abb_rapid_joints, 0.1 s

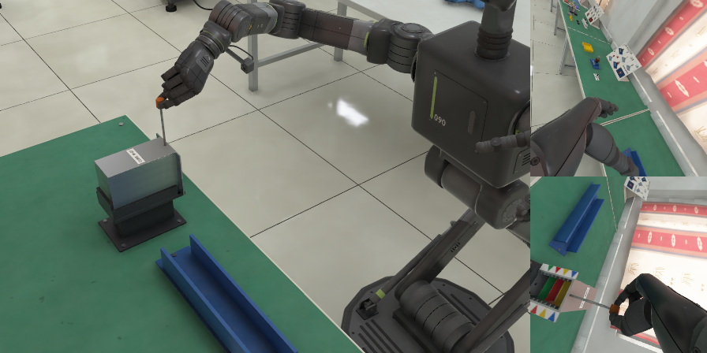R joints 97 60 -72 97 -108 49 135, 636 -305 302, 76 -32 -57, 39 92 0, 4, tips 15 33 124, 16 60 125, 6 45 63, -10 42 56, -22 42 51. L joints 30 106 29 143 -96 92 -17, 354 326 413, 87 -31 -39, -21 -94 28, 96, tips 15 12 123, 21 -106 124, 4 -106 125, -13 -107 122, -28 -104 102. Torso joints 234. Base. Camera 1014 759 963, -40 -68 -61, -86 51 0
T_ROB_R: MoveAbsJ [97.4,60.3,-71.8,96.8,-107.8,49.5,135.1], vmax, fine, tool0;
T_ROB_R: g_MoveTo 4.2;
T_ROB_R: Set_thumb [15.3,33.1,123.8];
T_ROB_R: Set_index [15.6,59.8,125.0];
T_ROB_R: Set_middle [6.2,45.0,62.7];
T_ROB_R: Set_ring [-10.4,42.4,55.9];
T_ROB_R: Set_little [-22.0,41.9,51.3];
T_ROB_L: MoveAbsJ [29.8,106.4,29.4,143.4,-96.2,91.6,-17.3], vmax, fine, tool0;
T_ROB_L: g_MoveTo 96.0;
T_ROB_L: Set_thumb [15.0,12.0,123.1];
T_ROB_L: Set_index [21.1,-105.6,124.2];
T_ROB_L: Set_middle [3.9,-106.2,125.3];
T_ROB_L: Set_ring [-12.6,-106.9,121.5];
T_ROB_L: Set_little [-28.2,-104.4,102.2];
Set_torso [233.7];
Set_base [0.0,0.0,0.0];

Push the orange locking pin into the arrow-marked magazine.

T_ROB_R: MoveAbsJ [96.9,60.5,-71.9,97.1,-108.1,48.9,135.3], vmax, fine, tool0;
T_ROB_R: g_MoveTo 0.0;
T_ROB_R: Set_thumb [17.0,48.1,118.9];
T_ROB_R: Set_index [17.7,45.4,119.9];
T_ROB_R: Set_middle [6.2,45.0,62.6];
T_ROB_R: Set_ring [-10.6,42.6,55.5];
T_ROB_R: Set_little [-21.4,41.1,51.5];
Set_base [0.1,-0.1,0.0];
